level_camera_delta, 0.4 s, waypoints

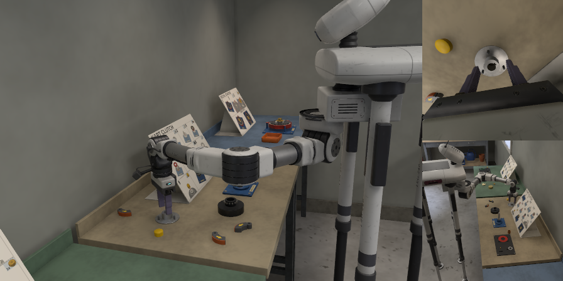R -184 540 1121, 0 100 1, -48 0 88, 58. Base. Camera 584, -1 26 96, 100 4 0

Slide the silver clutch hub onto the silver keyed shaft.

R505525498501500500500
